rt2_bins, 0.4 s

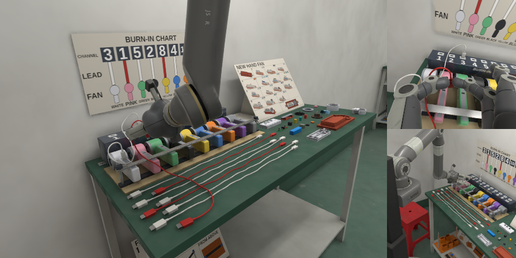R 748 -71 136, 83 -39 -40, -37 -92 12, 5, tips 0 -16 158, 30 95 176, 0 12 161, -30 94 176. Base. Camera 325 423 341, 45 -83 -33, -89 -45 -7

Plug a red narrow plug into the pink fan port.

0 140 132 108 135 116 117 255 128 127 130 128 128 128 128 130 129 128 128 128 128 128 128
